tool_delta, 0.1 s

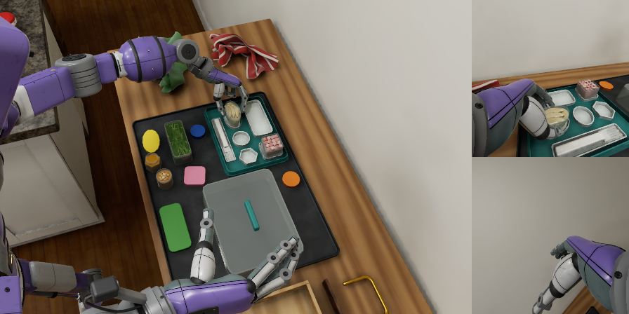R 36 520 209, 37 13 92, 93 -7 -37, 96, tips 15 -12 123, 21 106 124, 4 106 125, -13 107 122. L 26 987 780, 18 84 -51, -94 0 -33, 38, tips 16 -20 124, 24 -73 125, 6 -73 125, -10 -43 56. Base. Camera 1897, 3 85 53, 100 -4 0

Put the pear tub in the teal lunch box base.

R500500500 L500500499500500500501t500501500i500499500m500499500r500500500
